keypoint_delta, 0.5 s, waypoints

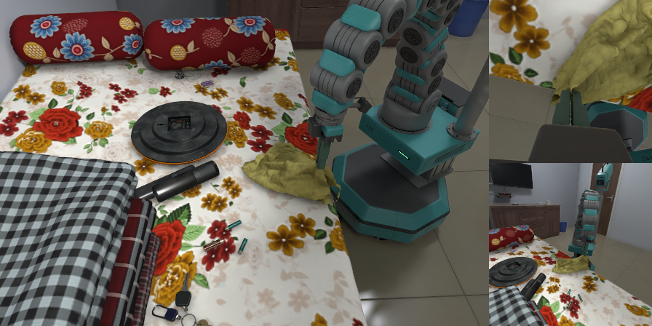R 179 648 656, 0 100 0, -20 0 98, 2. Camera 771, -1 70 71, 100 1 0

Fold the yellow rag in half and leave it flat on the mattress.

R487503410503500506496500494
